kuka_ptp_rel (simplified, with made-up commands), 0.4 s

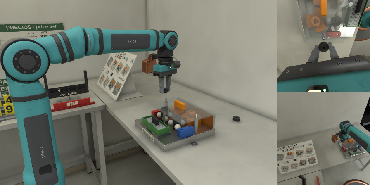R joints -30 -5 98 0 87 -95, 533 272 149, 0 1 -100, -82 -58 0, 31. Camera 341 -631 446, 7 94 -32, 100 -9 -3

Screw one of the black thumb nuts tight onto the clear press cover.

PTP_REL {A1 0.32, A2 -0.05, A3 1.48, A4 -0.17, A5 -1.46, A6 -0.71}
GRIP(0.4)
